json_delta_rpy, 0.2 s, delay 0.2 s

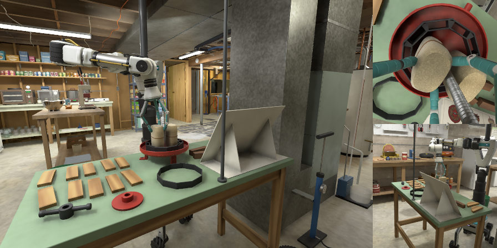R 395 -325 165, 7 13 -99, 41 90 15, 58, tips 0 -38 199, 31 16 199, -30 16 199. Base. Camera 1010 -973 342, -56 81 -18, 82 57 -1

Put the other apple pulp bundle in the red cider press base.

{"arm": {"position": {"x": -0.7, "y": -0.2, "z": -0.5}, "grip": 0.35, "thumb": {"thumb_x": 0.0, "thumb_y": -23.6, "thumb_z": 5.0}, "index": {"index_x": 20.6, "index_y": 18.7, "index_z": 6.5}, "middle": {"middle_x": -19.1, "middle_y": 16.6, "middle_z": 5.6}}}
